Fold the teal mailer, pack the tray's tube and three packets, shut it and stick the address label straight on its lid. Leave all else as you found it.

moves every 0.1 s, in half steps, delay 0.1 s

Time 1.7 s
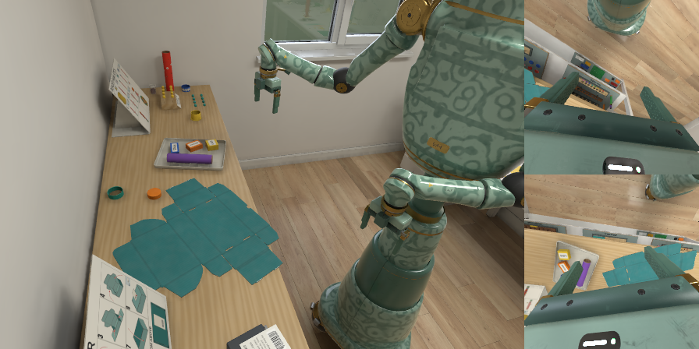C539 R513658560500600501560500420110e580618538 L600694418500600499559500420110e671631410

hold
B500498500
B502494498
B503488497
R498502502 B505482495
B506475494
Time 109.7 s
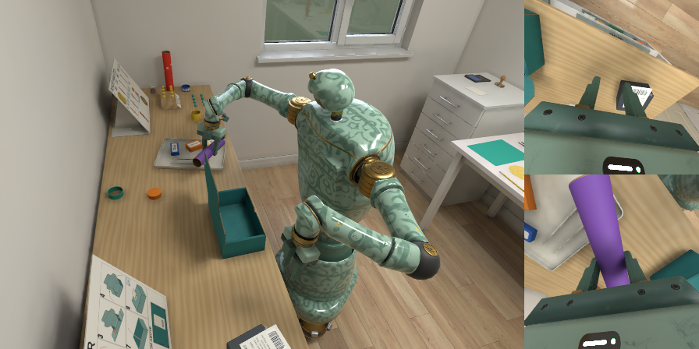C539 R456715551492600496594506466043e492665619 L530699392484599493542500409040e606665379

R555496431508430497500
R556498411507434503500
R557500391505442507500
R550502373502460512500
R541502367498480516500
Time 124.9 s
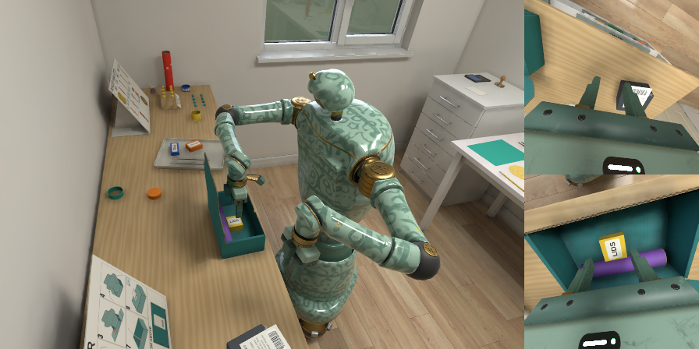C539 R488722476499600500530500405064e474665546 L531699391484599493542500409040e606665379

R455472618503492504500e486486613
R446488625505490503500e493500620
R442496626505490503500e502508625
R442498626505488505500e512510626
R442498626505490505500e524512620
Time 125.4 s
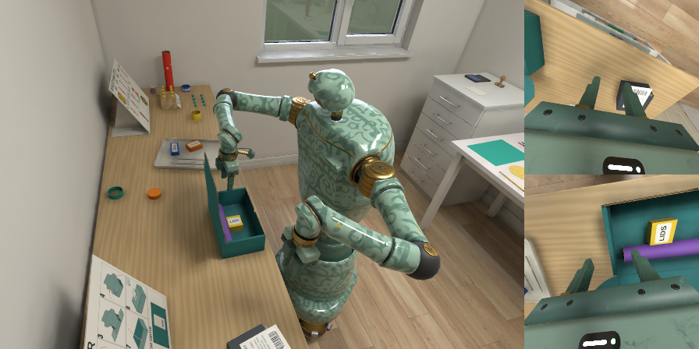C539 R476716506495600501538503407067e472660574 L531700391484599493542500409040e606665379

R442498628505490505503
R440500628505490505500
R440500628505490505500
R440498626505490505500
R442498628505488505500
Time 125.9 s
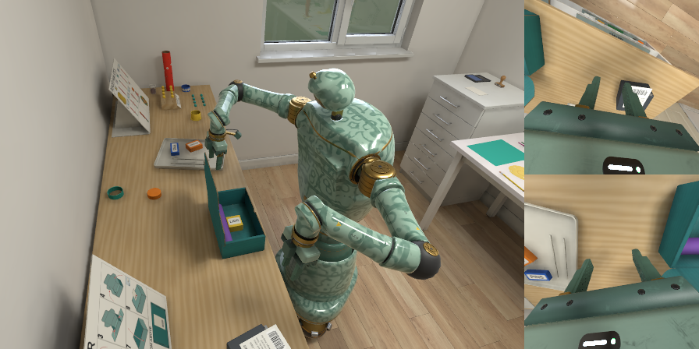C539 R461715538490599503546507412070e481663604 L530699392484599493542500409040e606665379

R442498628505488505500
R442498628505490505503
R442498626505490505500
R441496624505490505500
R442498626505490505500
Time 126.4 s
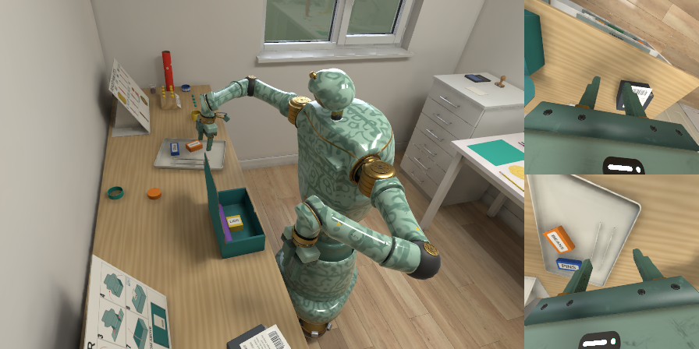C539 R446715571486599505554512417073e496665624 L531699392484599493542500409040e606665379

R442498626503490508500
R442498626503490508500
R444496617505490505503
R467498576
R486498530
